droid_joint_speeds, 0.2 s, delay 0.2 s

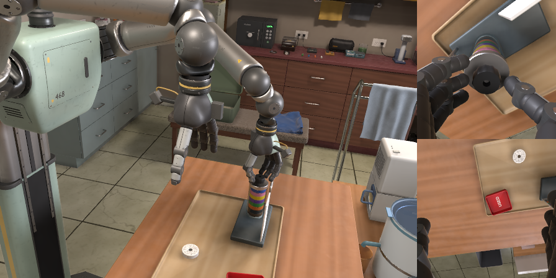R joints 137 21 -132 83 -75 45 52, 586 -202 383, 0 0 -100, 0 100 0, 126, tips 0 -75 145, 23 74 147, 0 74 147, -23 74 147. L joints 110 8 -137 63 -57 37 -157, 673 147 169, 0 0 -100, -58 -82 0, 39, tips 0 29 145, 23 -27 146, 0 -27 146, -23 -28 146. Torso joints 817. Base. Camera 830 -825 760, -29 85 -44, 94 35 6

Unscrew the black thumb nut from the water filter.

[0.00, 0.00, 0.00, 0.00, 0.00, 0.00, 0.00, 0.00, 0.000, 0.000, 0.000, 0.000, 0.000, 0.000, 0.000, 0.000, 0.000, 0.000, 0.000, 0.000, 0.00, -0.02, -0.02, 0.00, 0.00, 0.01, -0.04, 0.69, 0.000, 0.000, 0.000, 0.000, 0.000, 0.000, 0.000, 0.000, 0.000, 0.000, 0.000, 0.000, 0.000, 0.000, 0.000, 0.00]
